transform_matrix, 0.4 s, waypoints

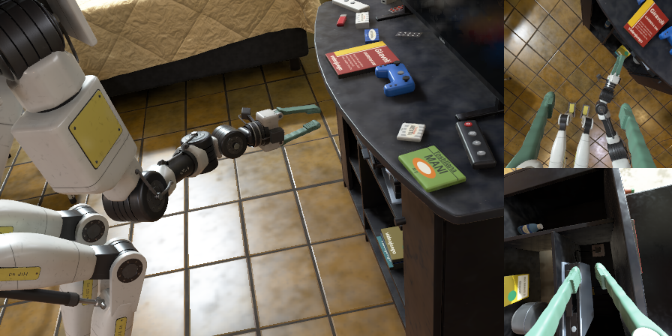R 742 -216 482, 97 -20 -15, 14 -3 99, 28. L 589 -29 901, 6 0 -100, 0 -100 0, 124. Camera -103 -1195 1254, 44 69 -57, 76 -63 -18
right matrix: 0.205 0.142 0.968 0.742 0.979 -0.032 -0.203 -0.216 0.002 0.989 -0.145 0.482; gripper: 0.028
left matrix: 0.998 0.002 0.057 0.589 0.002 -1.000 -0.004 -0.029 0.057 0.004 -0.998 0.901; gripper: 0.124

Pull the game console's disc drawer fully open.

right matrix: 0.238 0.133 0.962 0.768 0.971 -0.036 -0.235 -0.303 0.003 0.990 -0.137 0.378
left matrix: 0.998 0.002 0.057 0.589 0.002 -1.000 -0.004 -0.028 0.057 0.004 -0.998 0.901
